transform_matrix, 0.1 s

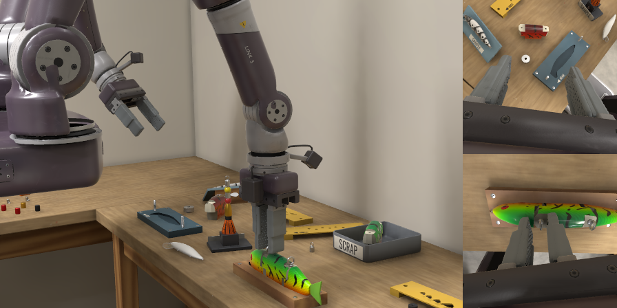R 396 -196 70, 0 0 -100, 26 -97 0, 22. L 370 353 200, 41 -57 -71, -82 -58 -1, 71. Base. Camera -142 -1259 446, 40 90 -18, 91 -41 -3
right matrix: 0.966 0.260 -0.005 0.396 0.260 -0.966 -0.002 -0.196 -0.005 0.001 -1.000 0.070; gripper: 0.022
left matrix: 0.407 -0.815 0.412 0.370 -0.581 -0.579 -0.572 0.353 0.705 -0.007 -0.709 0.200; gripper: 0.071
base: 0.000 0.000 0.000

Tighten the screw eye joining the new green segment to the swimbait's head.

right matrix: 0.771 0.637 -0.004 0.396 0.637 -0.771 -0.004 -0.196 -0.006 0.001 -1.000 0.071
